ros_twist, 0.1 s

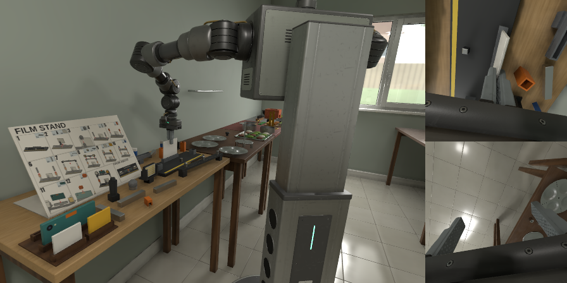R 543 -250 369, 0 0 -100, 0 100 0, 110. L 492 448 115, 0 0 -100, 55 84 0, 3. Camera -754 396 417, 96 -14 -23, -13 -99 4

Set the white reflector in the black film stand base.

right_twist: {linear: {x: 0.000, y: 0.000, z: 0.000}, angular: {x: 0.00, y: 0.00, z: 0.00}}
right_gripper: {position: 0.110}
left_twist: {linear: {x: 0.000, y: 0.000, z: 0.000}, angular: {x: 0.00, y: 0.00, z: 0.00}}
left_gripper: {position: 0.016}
